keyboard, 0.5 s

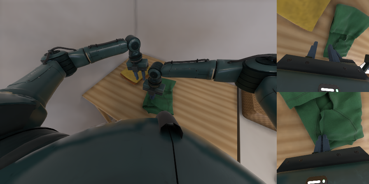R 86 478 323, 3 100 -1, 91 -3 -42, 3. L 15 405 421, 20 98 -7, 93 -21 -31, 35. Base. Head 14 53. Camera 1278, 0 79 61, 100 0 0

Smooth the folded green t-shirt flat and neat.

R> a3 f6 w1 l1 z3
